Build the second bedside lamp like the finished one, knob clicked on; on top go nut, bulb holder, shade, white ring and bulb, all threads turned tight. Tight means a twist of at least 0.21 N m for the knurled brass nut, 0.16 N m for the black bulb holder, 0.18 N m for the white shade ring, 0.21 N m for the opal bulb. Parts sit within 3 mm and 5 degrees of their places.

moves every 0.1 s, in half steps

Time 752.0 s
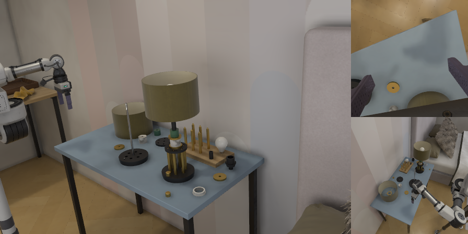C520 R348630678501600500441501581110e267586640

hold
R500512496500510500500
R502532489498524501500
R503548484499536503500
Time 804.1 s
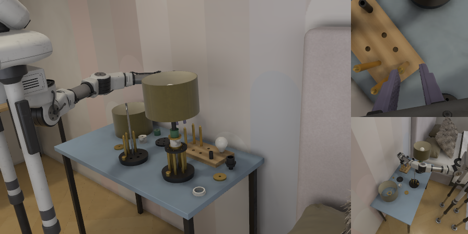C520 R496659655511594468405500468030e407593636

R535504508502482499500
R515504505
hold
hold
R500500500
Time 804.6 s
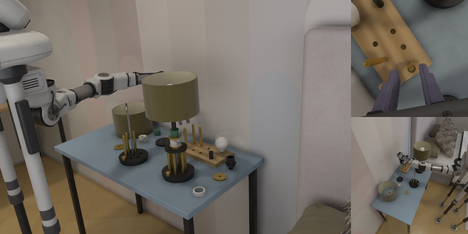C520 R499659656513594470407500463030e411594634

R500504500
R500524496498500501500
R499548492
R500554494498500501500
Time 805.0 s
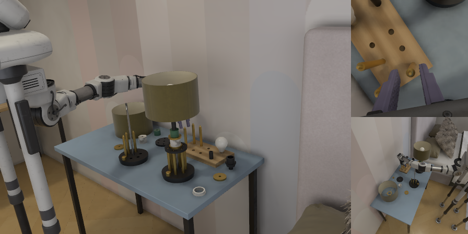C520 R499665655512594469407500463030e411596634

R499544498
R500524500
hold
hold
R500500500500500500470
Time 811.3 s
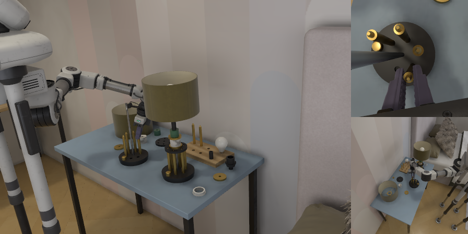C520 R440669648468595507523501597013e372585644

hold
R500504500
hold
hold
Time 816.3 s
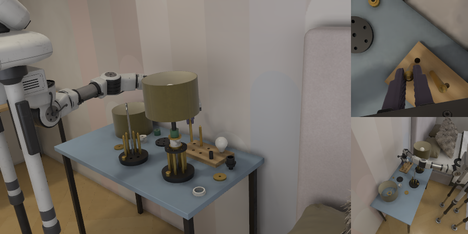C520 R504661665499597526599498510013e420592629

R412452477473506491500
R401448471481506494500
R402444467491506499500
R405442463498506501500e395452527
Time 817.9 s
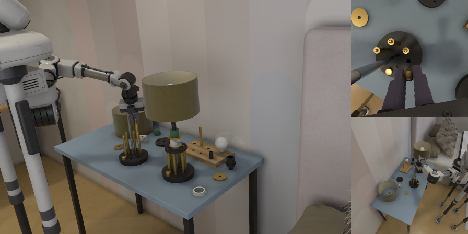C520 R440648640503596528600498497013e352570640

R479582495508502503500e505528509
R488574496508500503500e516524509
R495558498507500502500e518522508
R500534500
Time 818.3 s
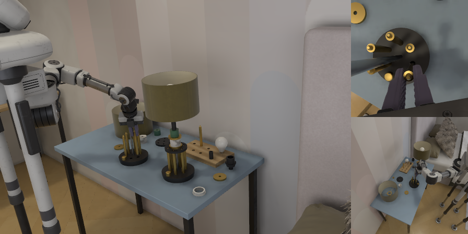C520 R438662640501595533600500497013e355576642

hold
hold
hold
hold
R498508501
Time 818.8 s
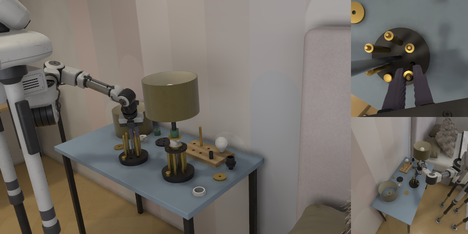C520 R438663640501595533600500497013e355577642

R499518503
R499522503
R501522502
R500520500
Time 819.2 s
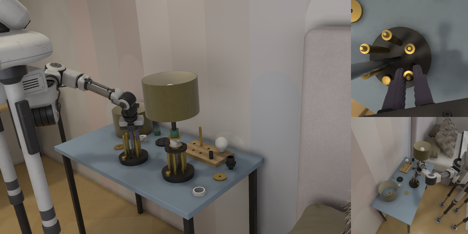C520 R438667640501594533600500497013e355579643

R500518500
hold
hold
R499506498500500500510
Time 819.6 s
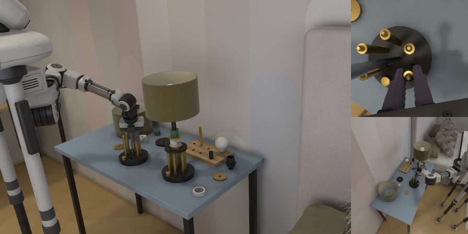C520 R438668640501594533600500497013e356580643

R499506498500500500508
hold
hold
hold
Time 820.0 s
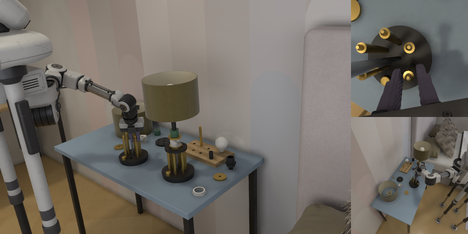C520 R438669640501594533600500497021e356581643

hold
R501494497
R501474491497500499500
R505452485497502497500
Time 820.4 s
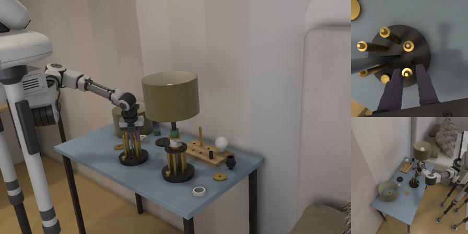C520 R438666639502595532600499497021e356580643

R513440484495508498500
R524444489495514498509e502472493
R540458500494518496500e509480496
R556472511494522496500
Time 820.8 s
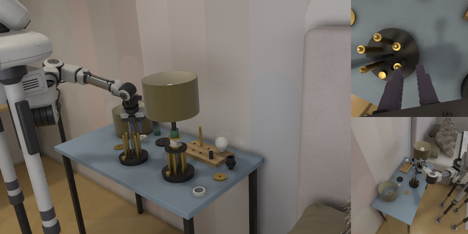C520 R444656638507596528599496487025e355575642

R572486522492526495500
R586498530492530495500
R598510540493534492500
R607516545493536492500e559540510
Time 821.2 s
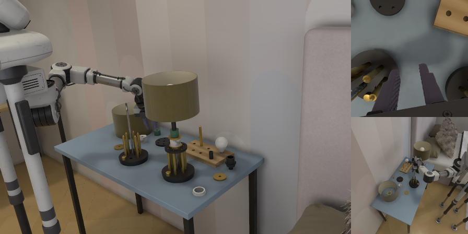C520 R462656644516597520594491466030e363580644

R608516549497536493500e569538506
R608512549502538493500e575532501
R609508546505538496500e584528496
R612502541509538496500e593524491
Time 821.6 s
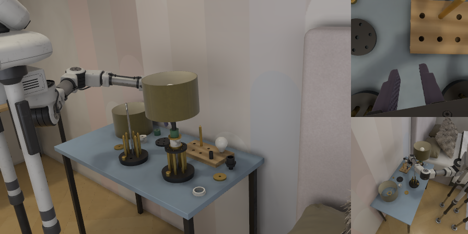C520 R484658654524596515581489443030e378586644

R616500531513536500500e602520483
R617498522513536501500e608514474
R618500513514536503500
R612500507514534503500
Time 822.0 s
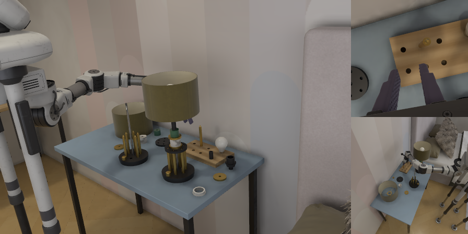C520 R507658658526595516564495424030e400590639

R592504501511522502500
R565506501509508501500
R535506502
hold
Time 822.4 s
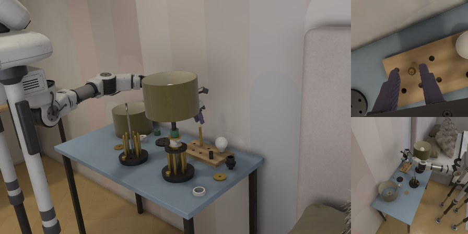C520 R518659658526595519559500419030e414593633

hold
hold
hold
R499524498
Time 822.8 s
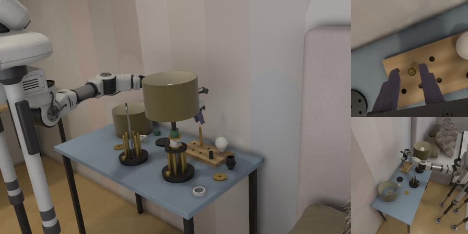C520 R518659658526594519559500420030e414593633

R499548496e502520499
R499558496e506524498
R501542497e503516497
R499524498
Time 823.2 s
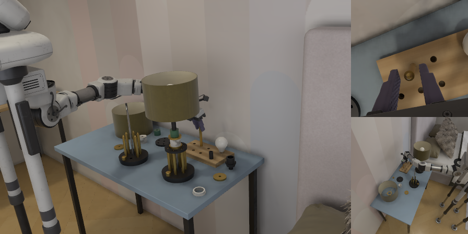C520 R518669657526595519559500420030e415597632

hold
hold
R503500501500500500470
hold
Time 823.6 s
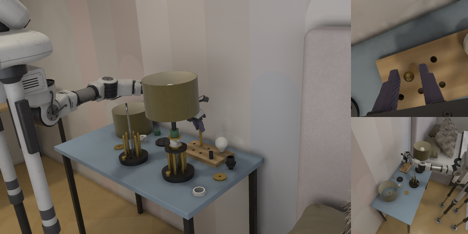C520 R518670657526595519560500420030e415598632

hold
hold
hold
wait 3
R498480501
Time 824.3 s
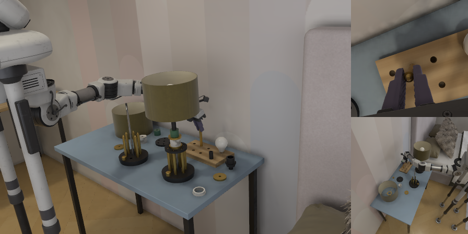C520 R518670657526595519560500420013e415598632

R496460501
R482450504500502500500
R461456510
R434454512500502500500e430466535
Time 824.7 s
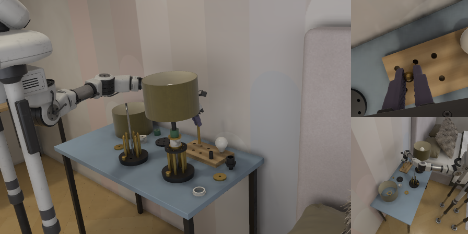C520 R515662658527594519559500419013e410594635

R413450507500504500500e408456539
R400452495e398454536
R398454485498504501500e395456529
R398460474498504501500
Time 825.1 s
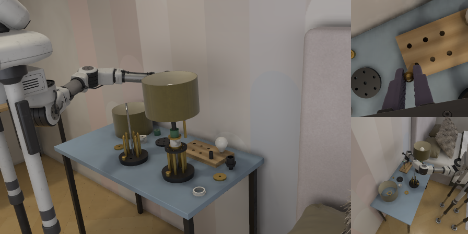C520 R496652658528594519557500418013e391585642

R397462466498506501500
R399464459e402466507
R399466455499504503500e404464500
R401468452499504503500e404462494
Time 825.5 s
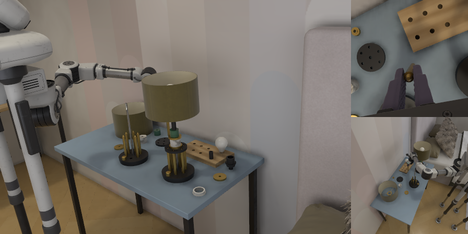C520 R476644650528594518554500416013e370578643

R401468452498504501500e404468489
R401468452498504501500e402472484
R399468455499504503500e402478479
R399470459499504503500e400476472
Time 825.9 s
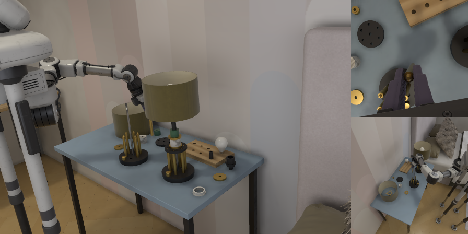C520 R456638641528594517552500414013e350572640

R403472468498504501500e402482467
R415482479498504501500e411492467
R428494491500504500500e427502470
R444512500
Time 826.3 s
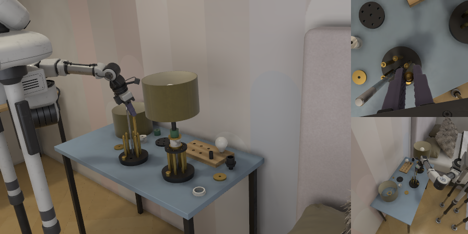C520 R439634636528594516549500413013e332570634

R456530504500502500500
R467556504498504501500
R474576505e480538499
R483592506500502500500e487546505
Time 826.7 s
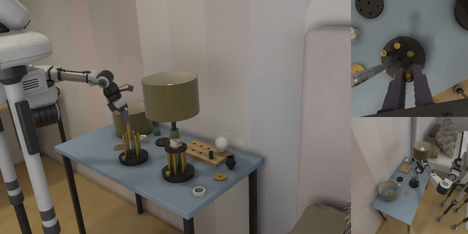C520 R431644637529595515548500412013e325576632

R489596504500502500500e497544508
R494584502e504544509
R498562501
R500532500
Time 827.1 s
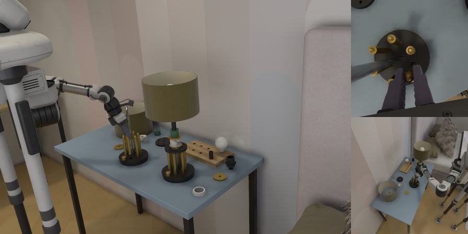C520 R430661638529595515547500412013e325584633

hold
hold
hold
hold
R498510501
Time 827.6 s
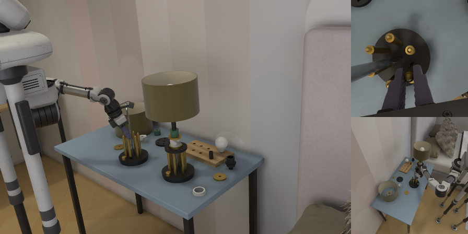C520 R430662638529595515547500412013e325585634

R498520501502500499500
R500524500
R500522500
R500520500
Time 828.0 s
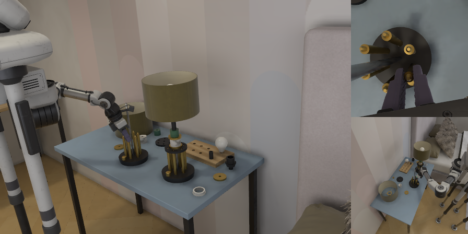C520 R430667638529594516547500412013e325588634

R500518500
hold
hold
hold
R498504501500500500510
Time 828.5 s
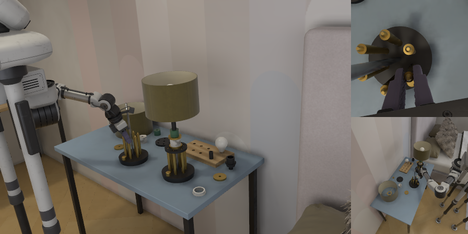C520 R430668638529594516547501412013e326589634

R498504501500500500508
hold
hold
R497486499502500499500
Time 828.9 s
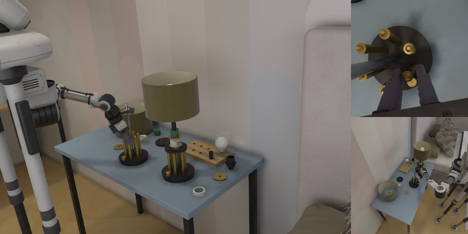C520 R430669638529594516547501412021e325590634

R490464497505500496500
R482448503510502492500
R475448514513502489500
R473456531516504485540
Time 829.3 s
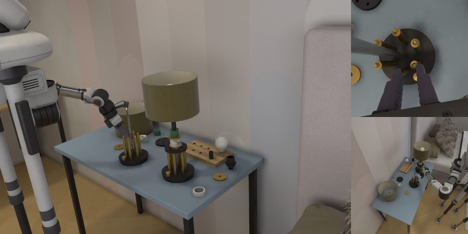C520 R426659639535591522546504411021e319585630

R472466549517504483540
R469478571519504482540
R471488588518504480540
R483496590514506482540
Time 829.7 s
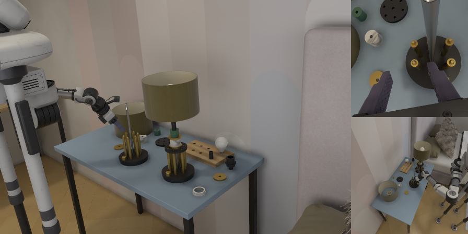C520 R420655654547582532544510411060e306587620

R498500580508504486540
R520504565502504489540
R543506557498502490538
R564508551496504489500
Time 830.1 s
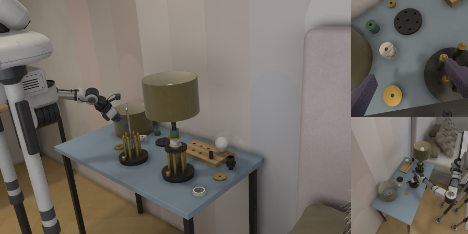C520 R425656668554578532543507410108e307591621

R582512548493504488500
R581518538494502489500
R560522524494500496500
R533516513
